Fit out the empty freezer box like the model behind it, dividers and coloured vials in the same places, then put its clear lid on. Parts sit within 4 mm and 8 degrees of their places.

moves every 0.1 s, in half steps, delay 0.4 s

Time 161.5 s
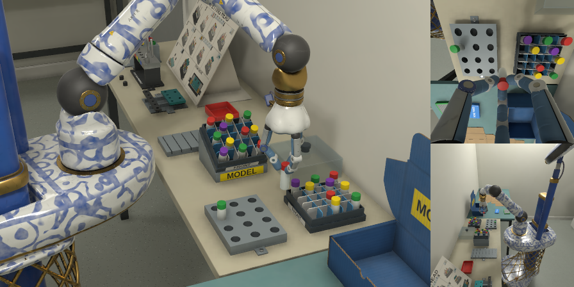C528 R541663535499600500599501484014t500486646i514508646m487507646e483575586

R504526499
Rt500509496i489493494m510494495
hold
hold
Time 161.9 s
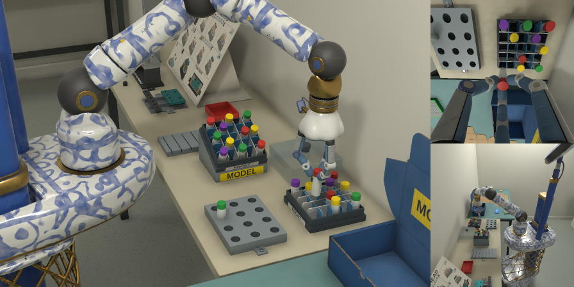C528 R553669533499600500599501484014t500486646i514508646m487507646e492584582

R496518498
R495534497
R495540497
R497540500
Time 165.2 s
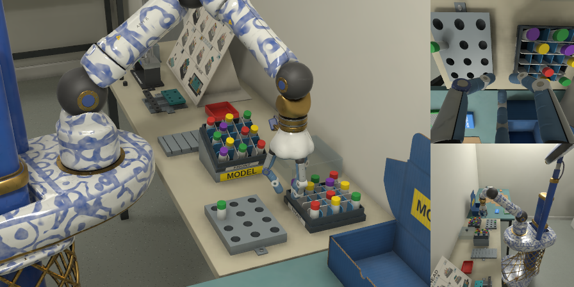C528 R530677534501600501599499485029t500477647i519511647m481511646e483576586

R412524504
R440544501
R470548499
R490540501
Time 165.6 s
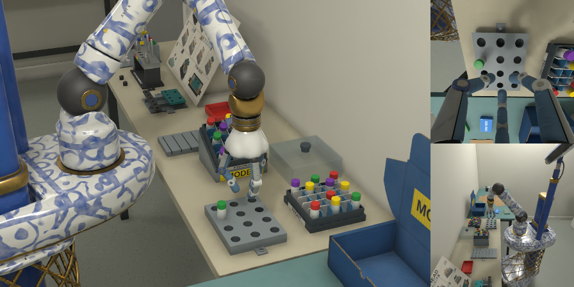C528 R509677534501600500599499485029t500477647i519511647m480511646e470565587

R498524501
R500508500
hold
R500500500
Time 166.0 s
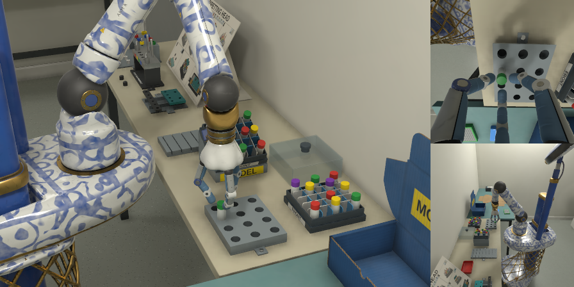C528 R501686535500600500599500485029t500477647i519511647m481511646e472565584

Rt500504500i498498500m502499500
R502500499t500506500i496497500m504498500
R502500496t500506499i496497500m504498500
Rt500506500i495498500m504498500
Rt500506500i495498500m504497500
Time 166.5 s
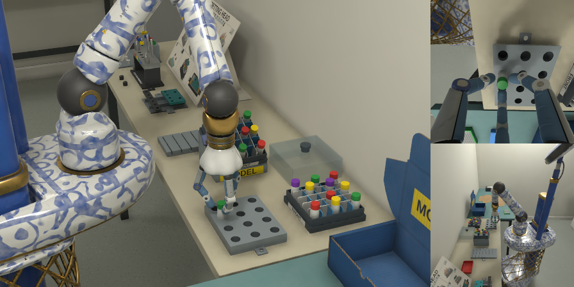C528 R501687535500600500599500485029t500477647i519511647m481511646e473566584

Rt500500499i500500499m504497500
Rt500503498i497498498m501499499
R500502500t500508496i491494495m507496496
Rt500512495i486492493m511494493
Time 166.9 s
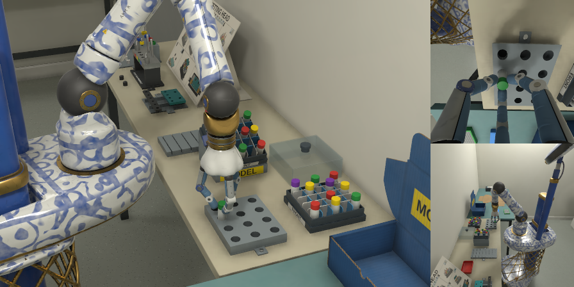C528 R501687534500600500599500485018t500484647i515509647m485509647e473566583

hold
Rt500510496
hold
R500496500
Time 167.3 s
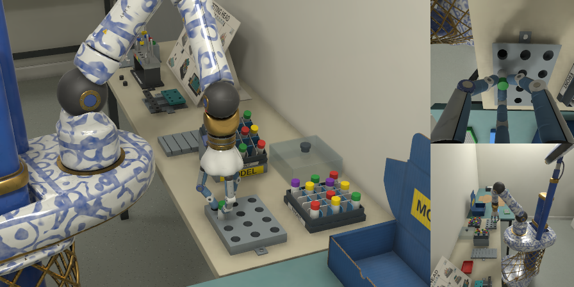C528 R501687534500600500599500485015t500485646i514509647m486508646e473566583

R500476500
R503452500
R517430504500504500500e461480522
R533422508500510500500t500511495i486490493m512493494e468488530
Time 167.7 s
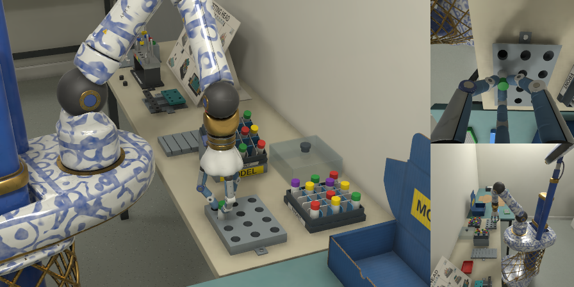C528 R501687534500600500599500485015t500486647i514509646m486508646e473566584

R558426513500518500500t500512494i484490491m514492492
R581436518500526500500t500513493i483489490m515491491
R597456522498530501500
R604474524500532500500
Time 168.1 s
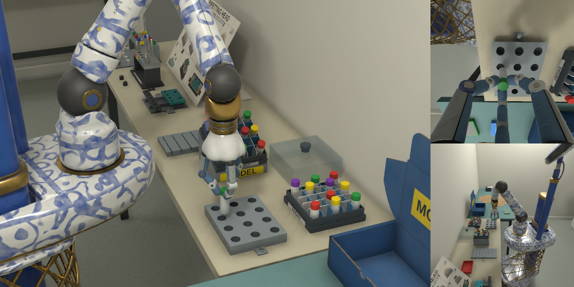C528 R505674535500600500598500482015t500486647i514509647m487508646e466562587

R609490523500534500500e561556519
R609498523500534497500e564562514
R607506525500534497500
R599514524500530497500
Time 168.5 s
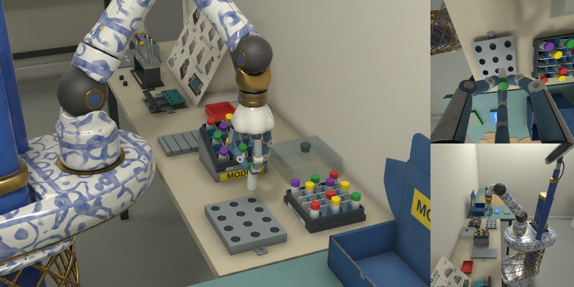C528 R526663540499600500591501460014t500486646i514509647m487508646e471568593

R565528515502520499500
R529538507502510499500
R507528502
Rt500511495i485490491m513493493
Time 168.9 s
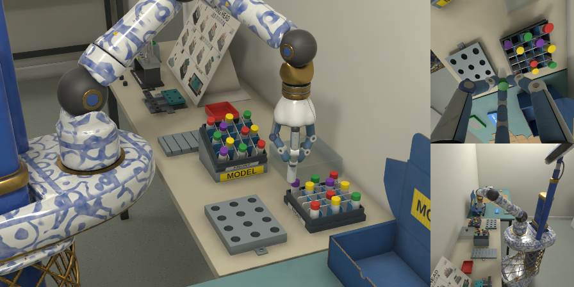C528 R545664544499600499581500442014t500486646i514509647m487508646e484581595

R500502500t500509496i488491493m511494495
hold
R500502500
R499516498503500497500
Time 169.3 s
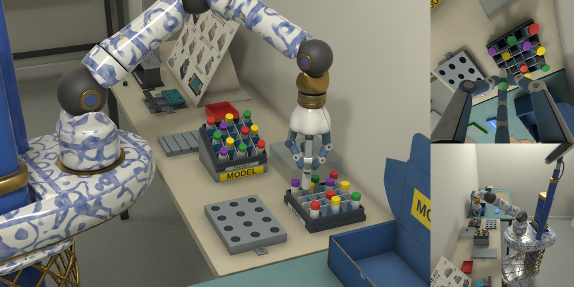C528 R549670545500600500579500438014t500486646i514509647m487508646e487585594

R496532498506500495500
R497538497
R499538498e513518502
R500544500
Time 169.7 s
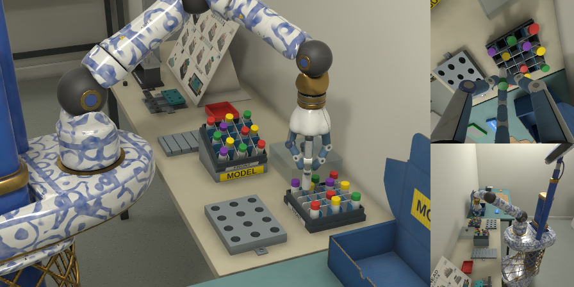C528 R549672545501600502579500438015t500486647i514508647m487508646e488585594

R500548500
R499542498
R500530500
R500516500
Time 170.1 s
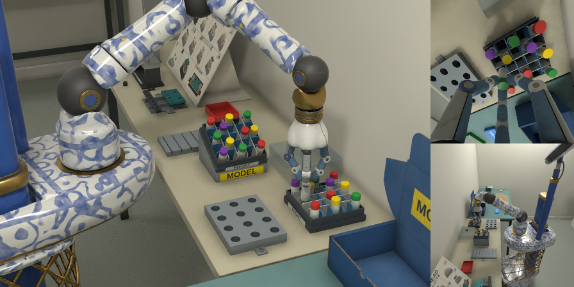C528 R548681545502600503579500438015t500486647i514508647m487508646e490588593

R500504500
hold
hold
hold
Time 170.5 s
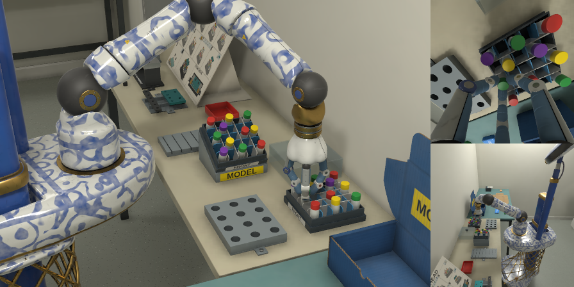C528 R548687545502600503579500438015t500486647i514508647m487508646e492591593

Rt500507497i490494495m508495496
Rt500502499i497498499m503498499
Rt500499500i501500500m499500500
Rt500499500i501500500m499501500
Rt500499500i501501500m499501500
Rt500498499i502501499m498501499
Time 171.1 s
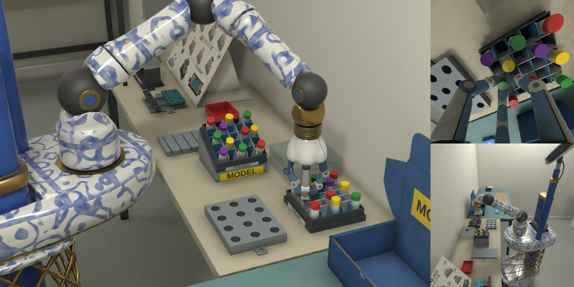C528 R548687545502600503579500438016t500485647i515509647m486508647e492591593

Rt500493499i505503499m495503499
Rt500492500i506503500m493504500
Ri504502500m495503501
Rt500497500
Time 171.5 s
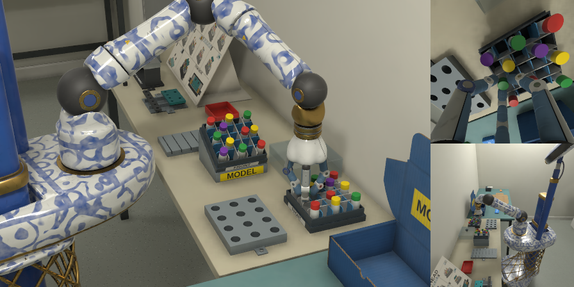C528 R548687545502600503579500438020t500483647i517510647m485509646e492591593

R500496500
R500476500
R500452506
R503440531
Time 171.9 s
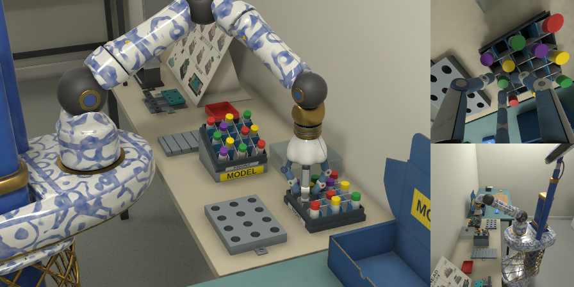C528 R548687545502600503579500438033t500476647i521512647m479513647e492591593

R509440563e470482536
R513454586498500501500
R515470598
R517482604498500501500
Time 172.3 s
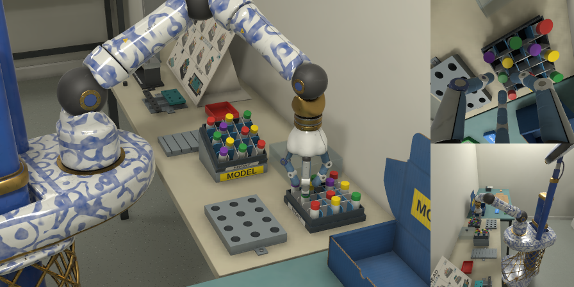C528 R549677549502600503579500438034t500475647i522512647m479513647e489586594

R517492606498500501500
R517498606498500501500
R517500606498500501500e485522541
R516506602e490528540
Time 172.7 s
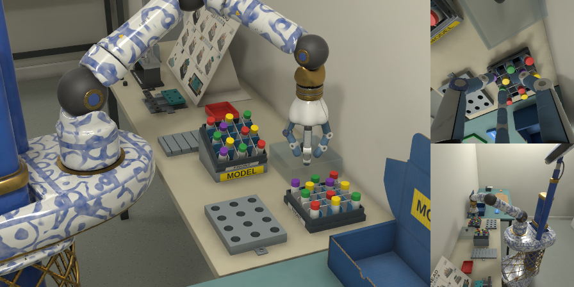C528 R552671567502600502579500438034t500475647i522512647m479513647e482585604

R513514593498500501500
R508528559
R502536521
R501526502
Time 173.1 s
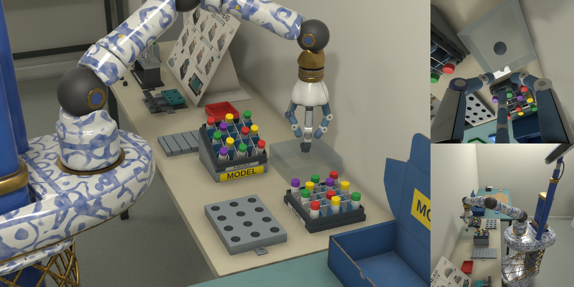C528 R555672592500600500579500438034t500475647i522512647m479513647e479590613

hold
hold
hold
R497516500t500496500i504502500m496502500
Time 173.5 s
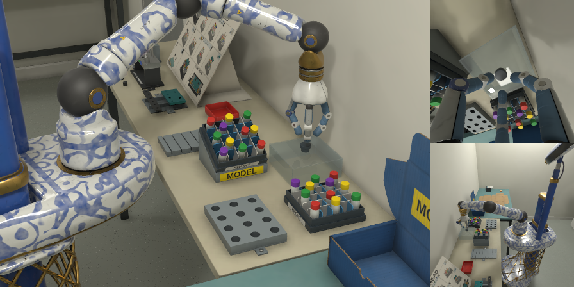C528 R556677597500600499578500438034t500475647i522512647m479513647e479594616

R493532501
R496538501i503502500
R498532501
R500520500
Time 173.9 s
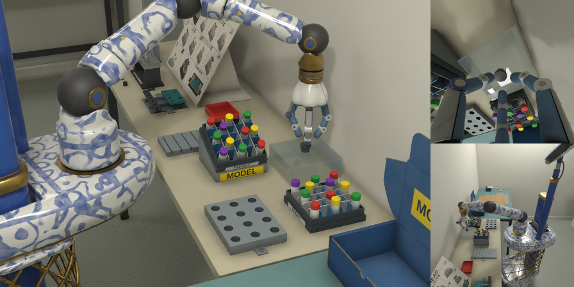C528 R556678597500600500578500438035t500474647i522513647m478513647e479594616

R499508498
hold
hold
Rt500503500i498499500m503498500
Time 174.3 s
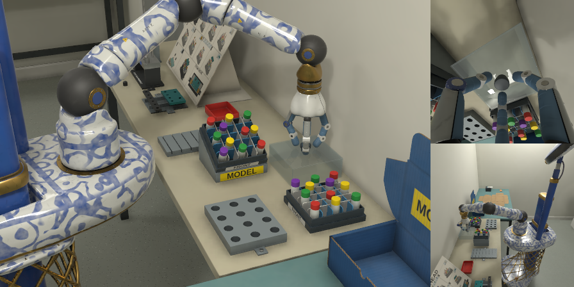C528 R555685597500600500578500438042t500471647i525515647m475515647e480597617

Rt500505500i496497500m505497500
Rt500505500i496497500
Rt500505500i496497500m505497500
Rt500505500i495498500m505497500
Rt500505500i495498500m505497500
